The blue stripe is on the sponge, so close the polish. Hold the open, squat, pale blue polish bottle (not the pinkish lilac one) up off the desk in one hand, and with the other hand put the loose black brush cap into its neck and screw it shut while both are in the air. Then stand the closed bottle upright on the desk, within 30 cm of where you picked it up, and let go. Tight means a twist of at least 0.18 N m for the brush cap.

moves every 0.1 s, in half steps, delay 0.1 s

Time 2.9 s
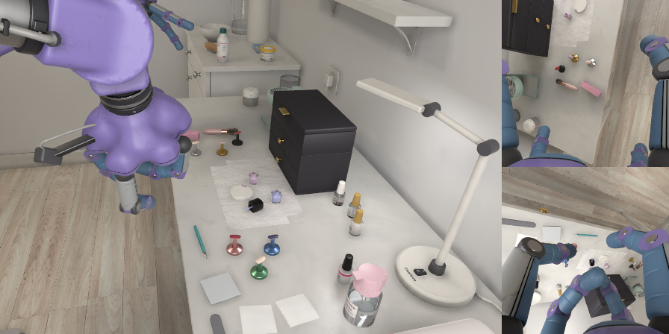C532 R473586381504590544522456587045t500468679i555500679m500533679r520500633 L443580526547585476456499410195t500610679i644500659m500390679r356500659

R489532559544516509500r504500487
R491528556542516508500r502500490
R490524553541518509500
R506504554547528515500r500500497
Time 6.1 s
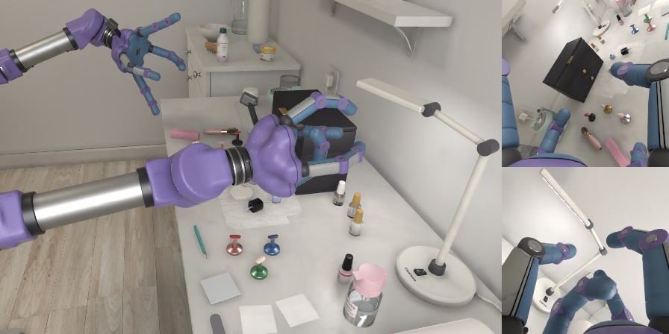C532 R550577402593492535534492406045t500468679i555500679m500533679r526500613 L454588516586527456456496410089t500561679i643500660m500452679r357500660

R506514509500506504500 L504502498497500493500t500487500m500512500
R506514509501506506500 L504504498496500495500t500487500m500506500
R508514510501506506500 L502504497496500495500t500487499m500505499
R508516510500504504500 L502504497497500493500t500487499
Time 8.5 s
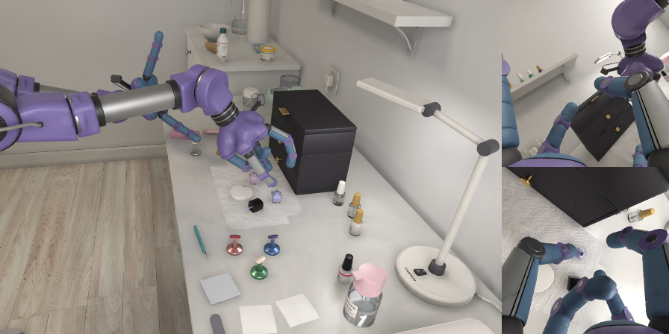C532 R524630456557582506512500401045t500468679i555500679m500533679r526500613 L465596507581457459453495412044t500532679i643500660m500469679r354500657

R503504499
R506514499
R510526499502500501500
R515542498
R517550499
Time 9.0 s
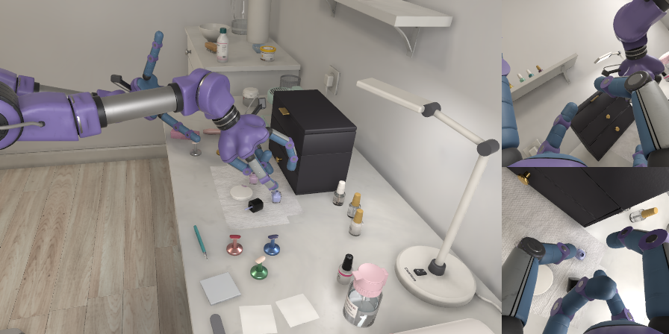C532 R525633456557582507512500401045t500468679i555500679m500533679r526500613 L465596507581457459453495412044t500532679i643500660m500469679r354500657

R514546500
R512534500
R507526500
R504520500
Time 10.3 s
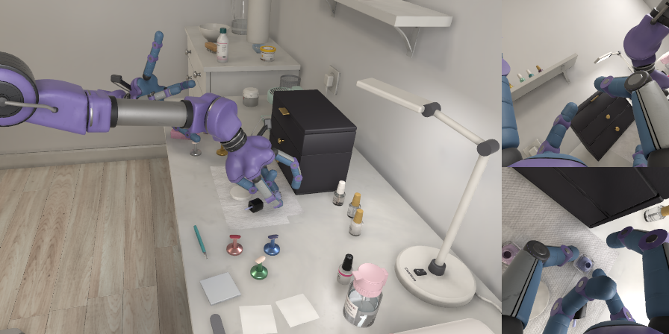C532 R529645456557582507512500401032t500476679i555500679m500528679r526500613 L465597507581457459453495412044t500532679i643500660m500469679r354500657

Rm500492500
Rm500492500
Rt500502500m500492500
Rt500504499m500491498
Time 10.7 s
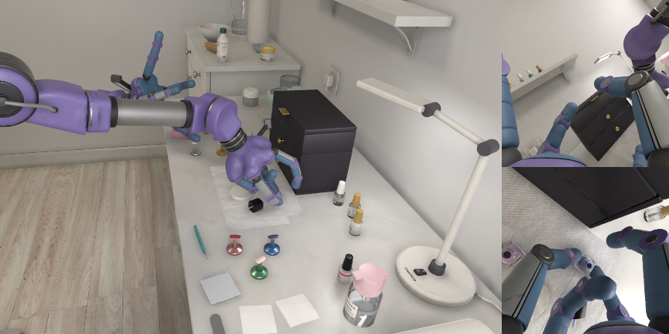C532 R529645456557582507512500401023t500479680i555500679m500522680r526500613 L465596507581457459453495412044t500532679i643500660m500469679r354500657

Rt500506498m499488496
Rt500508496m499486493
Rt500510494m498487493
Rt500511493m498489494
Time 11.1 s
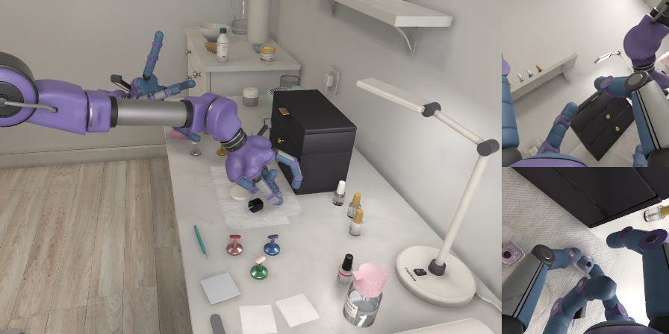C532 R529645456557582507512500401022t500478680i555500679m500519681r526500613 L465596507581457459453495412044t500532679i643500660m500469679r354500657

hold
hold
R499494502
R497484501
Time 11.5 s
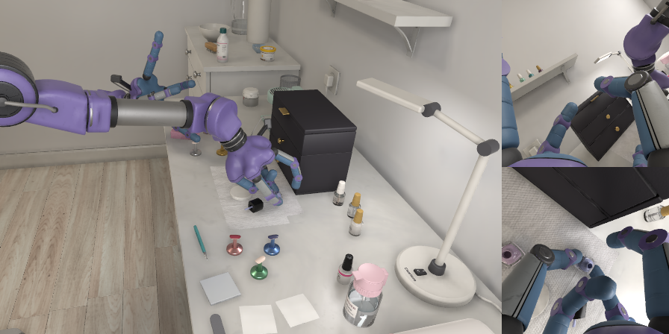C532 R529645456557582507512500401021t500480678i555500679m500521682r526500613 L465596507581457459453495412044t500532679i643500660m500469679r354500657

R496462500
R493440500500498500500
R482424505499494502500
R471416512501490503500
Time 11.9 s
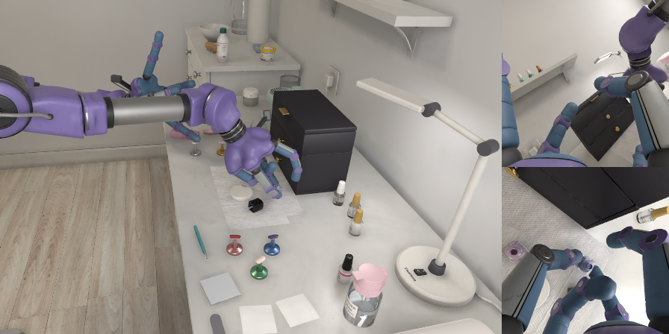C532 R528638456557582507512500401021t500481678i555500679m498521682r526500613 L465597507581457459453495412044t500532679i643500660m500469679r354500657

R457416527503482502500
R443426542505474503500
R431434553506466506500
R428440559506462506500
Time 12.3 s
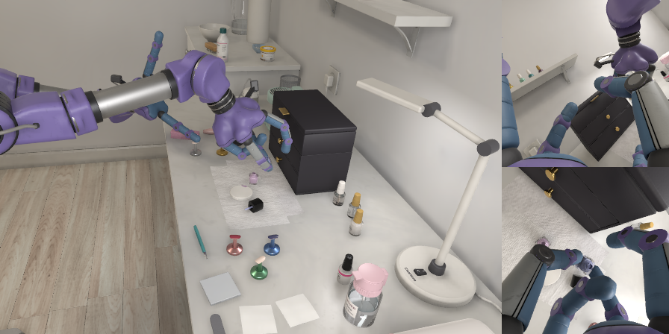C532 R519621462555582516525503403021t500481678i555500679m498521682r526500613 L465596507581457459453495412044t500532679i643500660m500469679r354500657

R427442560506462506500
R427444560507462507500
R426442562506462509500 L500500500500498500500
R427444560504462509500
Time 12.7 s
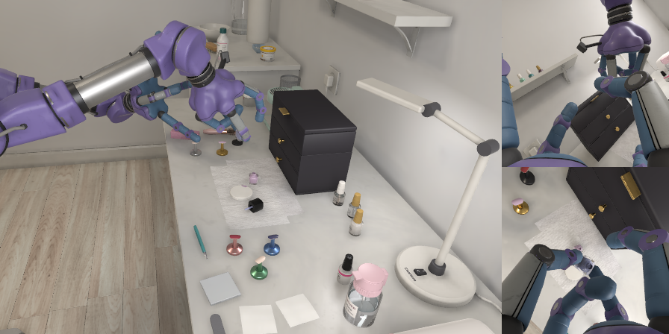C532 R503608474545583533550508414021t500481678i555500679m498521682r526500613 L465596507581457459453495412044t500532679i643500660m500469679r354500657

R427442563504460509500
R427442563505460510500
R428442561505460510500
R430442562504462509500
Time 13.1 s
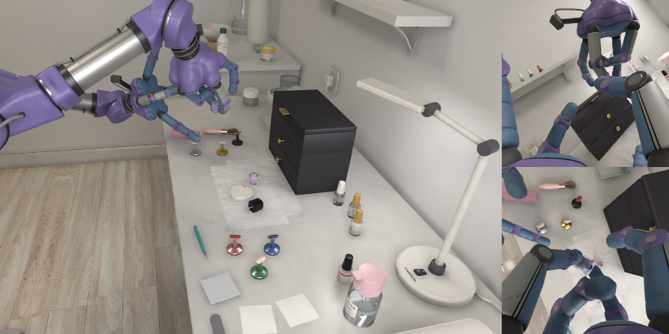C532 R487596487529584546571513431021t500481678i555500679m498521682r526500613 L465597507581457460454495412044t500532679i643500660m500469679r354500657

R448462557502470508500
R473484551501482506500
R491500532
hold
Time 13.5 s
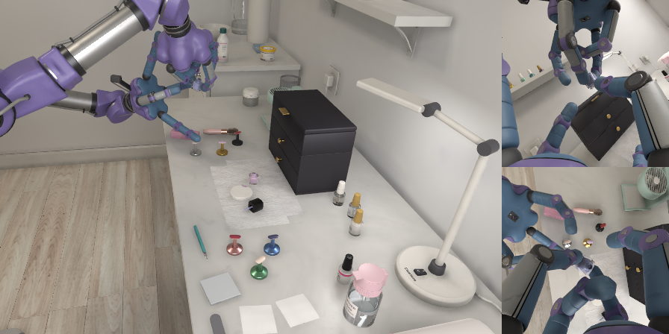C532 R475589499515584552583518447021t500481678i555500679m498521682r526500613 L465596507581457460454495412044t500532679i643500660m500469679r354500657

hold
R500500500
hold
hold
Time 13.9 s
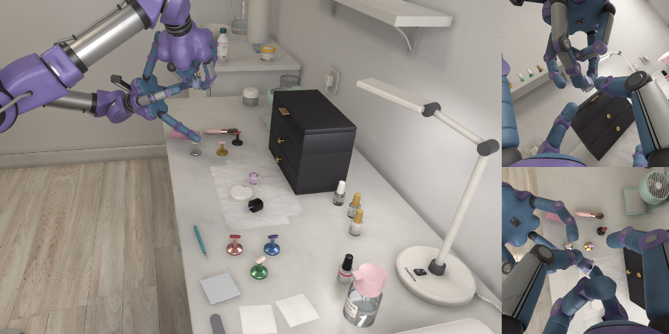C532 R475588500514584552583518448021t500481678i555500679m498521682r526500613 L465597507581457460454495412044t500532679i643500660m500469679r354500657

hold
hold
hold
hold
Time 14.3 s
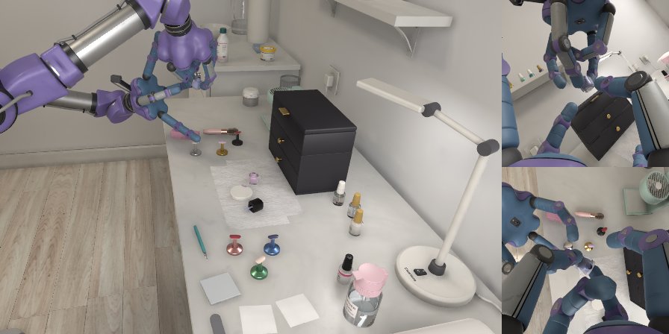C532 R475588501514584552583518448021t500481678i555500679m498521682r526500613 L465596507581457460454495412044t500532679i643500660m500469679r354500657

hold
hold
L510494495
L521490489
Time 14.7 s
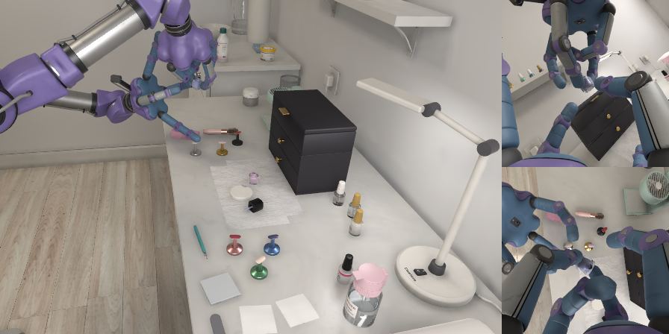C532 R475588501514584552583518448021t500481678i555500679m498521682r526500613 L465596507581457460454495412044t500532679i643500660m500469679r354500657

R499498502497498501500 L528484485
R498498503494498501500 L530484486
R498498503 L527484486
R498498503496500500500 L521490489499502502500
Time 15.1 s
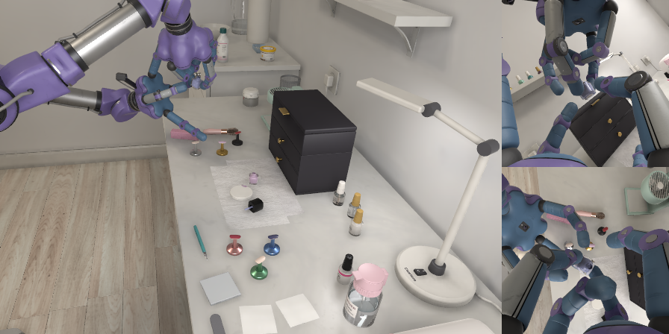C532 R475588501513585551584518448021t500481678i555500679m498521682r526500613 L470594504581457460454495412044t500532679i643500660m500469679r354500657

L514494492
R499498502497500501500 L511494497
hold
hold
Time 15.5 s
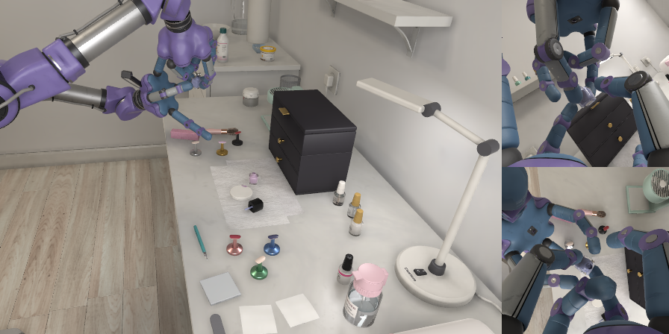C532 R474588501513586549584517448021t500481678i555500679m498521682r526500613 L473592503581457459453494412044t500532679i643500660m500469679r354500657

hold
L500500500
Lt500493500i503500497m500506500
Lt500487500m500512500
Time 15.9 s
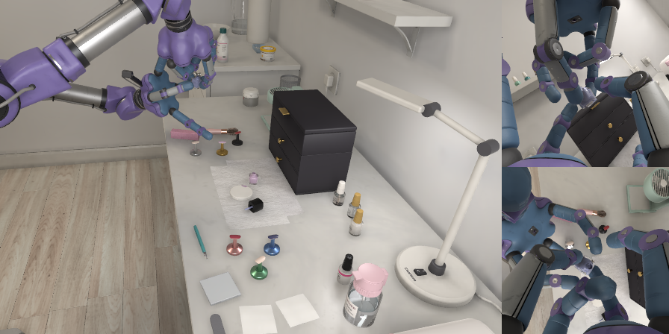C532 R474588501513586549584517448021t500481678i555500679m498521682r526500613 L474592502581457459453494412044t500532679i643500660m500469679r354500657

L499502497501498498500t500487500m500512500
Lt500488500i503500497m500513500
Lt500492495i502500498m500511494r502500502
Lt500482488i499500501m500526482r505500504
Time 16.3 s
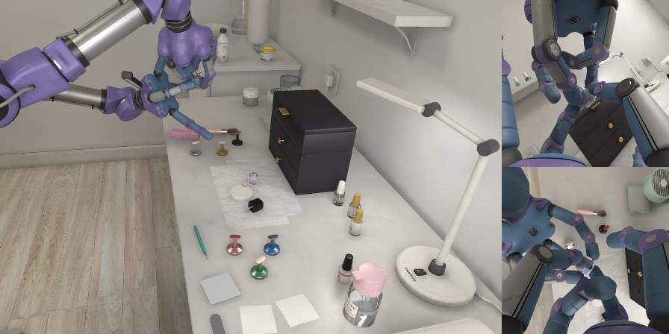C532 R474588501513586549584517448021t500481678i555500679m498522682r526500613 L473592502581457460454495412022t500520680i643500661m500478680r354500657

R499500502 Lt500473479i496500504m500539468r507500506
Lt500473480i493500506r508500506
Lt500472480i492500506m500540469r508500506
Li492500506m500540468r508500506
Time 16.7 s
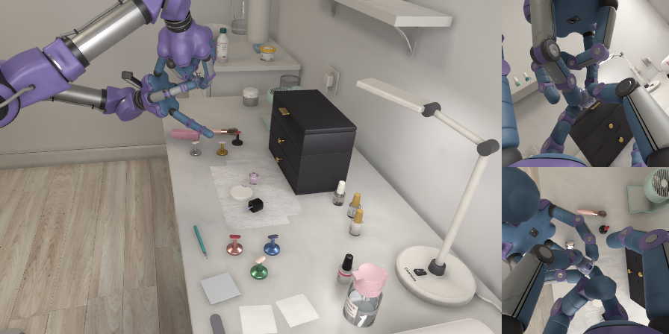C532 R474588501513586549584517448021t500481678i555500679m498521682r526500613 L474592502581457460454495412018t500518678i638500664m500480678r360500663

Li493500505r508500505
Rt500488500m500508500 Li494500504m500541468r508500505
Rt500489498 Li497500502r508500505
Rt500489498 Li498500501r508500505
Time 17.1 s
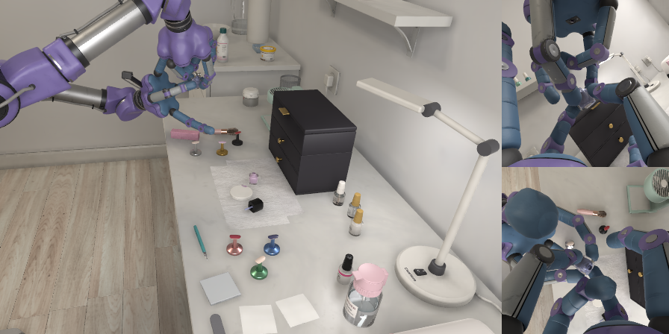C532 R474588501513586549584517448023t500479678i555500679m498522681r526500613 L474592502581457460454495412018t500518677i630500671m500480678r370500670

Rt500492500m501509500 Li498500501r509500505
Rt500497502m501505499
Rm502503498 Li497500502r505500502
Rt500501502 Lt500473481i497500502r504500502
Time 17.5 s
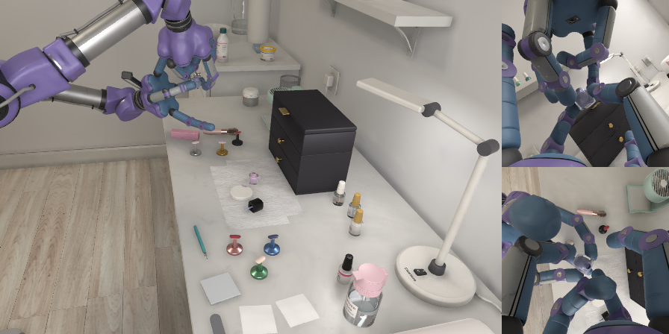C532 R474588501513586549584517448045t500467677i555500679m498531681r526500613 L473592502581457460454495412018t500518677i627500672m500480678r379500675

hold
Li499500500r503500501
hold
hold
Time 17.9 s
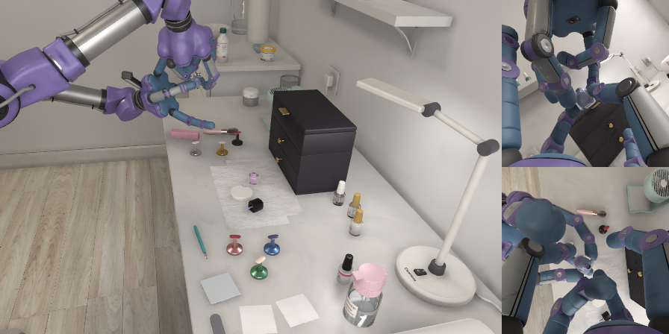C532 R474588501513586549584517448045t500468679i555500679m500532679r526500613 L473592502581457460454495412018t500518677i624500674m500480678r383500677

R499490494 L500498500i497500501
R497478486 L498496499500502500500
R496458472 L497494498498504499500i495500502m500541467
R502450459 L492494497498506499500i495500502
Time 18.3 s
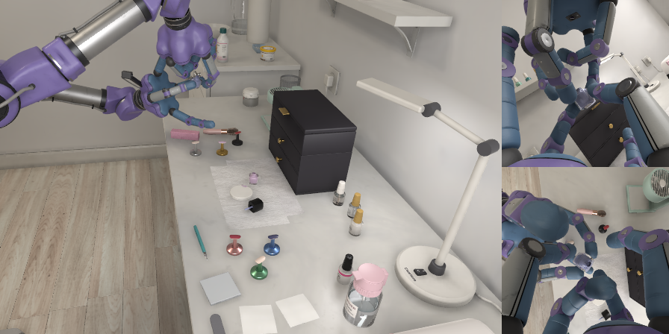C532 R474586500513586549583517448045t500468679i555500679m500532679r526500613 L473591502581457460453495412018t500518677i622500675m500480678r385500677

R523466437497502501500 L488492497498508499500
R544494419496506500500 L486490496497510498500
R556534415493510500500 L486488496497510498500
R558564423491514499500 L484486495497512498500
